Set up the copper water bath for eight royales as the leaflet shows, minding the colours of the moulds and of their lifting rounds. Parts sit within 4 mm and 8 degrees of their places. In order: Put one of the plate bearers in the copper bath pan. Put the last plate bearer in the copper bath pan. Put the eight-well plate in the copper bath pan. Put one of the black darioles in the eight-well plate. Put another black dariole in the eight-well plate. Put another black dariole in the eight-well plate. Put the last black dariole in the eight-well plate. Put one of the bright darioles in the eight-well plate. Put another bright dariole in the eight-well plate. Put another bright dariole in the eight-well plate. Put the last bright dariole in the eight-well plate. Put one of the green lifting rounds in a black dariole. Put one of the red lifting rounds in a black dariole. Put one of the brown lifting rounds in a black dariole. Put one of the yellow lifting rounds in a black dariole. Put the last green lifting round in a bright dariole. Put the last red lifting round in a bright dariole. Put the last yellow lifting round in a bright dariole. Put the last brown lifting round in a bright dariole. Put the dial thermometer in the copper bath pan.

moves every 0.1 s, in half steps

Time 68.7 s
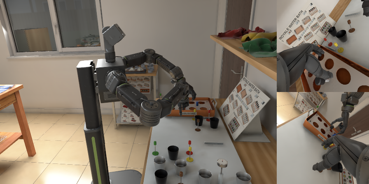C520 R557636537505600498528500596066t513500605i520578605m505579605r492534555l482533550e504594457 L580637591499600501413499550066t513500604i520421606m505421605r492467556l482467550e516571661

R449512357502524504500 L529518368
R449514357502524504500 L529518368498496499500
R449512357499524504500 L528520369e535526369
R451512358499524504500 L526518375e526526373
R451512358499524504500 L525516389499498497500e514536384
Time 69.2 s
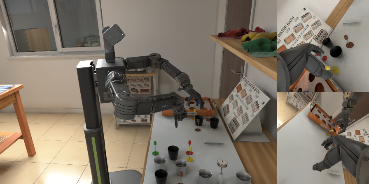C520 R547639508502600499544500590066t513500605i520578605m505579605r492534555l482533550e479577445 L586641564499600500412499548066t513500604i520421606m505421605r492467556l482467550e525576636

R451512358501524503500 L519510414499498497500e507540408
R453512359501524503500 L510508442e501536438
R453510367501522503500e426456503 L506504470e500524464
R456510376501520503500 L501502488
R464508403501516503500 L499500497
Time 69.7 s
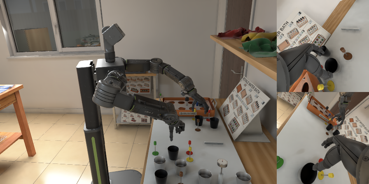C520 R538641481500600500557500582066t513500605i520578605m505579605r492534555l482533550e462564445 L588643552500600500412500548066t513500604i520421606m505421605r492467556l482467550e526582624

R474506432499512502500
R484502463
R492500483
hold
hold
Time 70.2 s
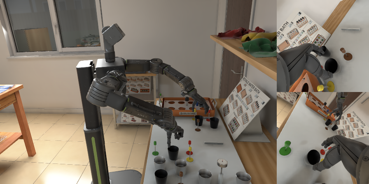C520 R535642472500600500562500579066t513500605i520578605m505579605r492534555l482533550e458563445 L589643552500600500412500548066t513500604i520421606m505421605r492467556l482467550e526582624

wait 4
R498498503 L498498503
R498498506 L498498506
L499498509
R498500506
hold
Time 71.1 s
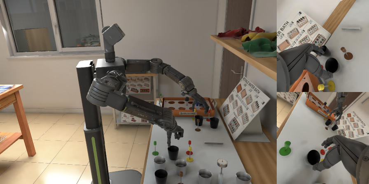C520 R535642472500600500562501579066t513500605i520578605m505579605r492534555l482533550e458563445 L589643553500600500412500548066t513500604i520421606m505421605r492467556l482467550e526582624

hold
hold
L497510501500498500500
L496522499e497526493
L494544501e494550494
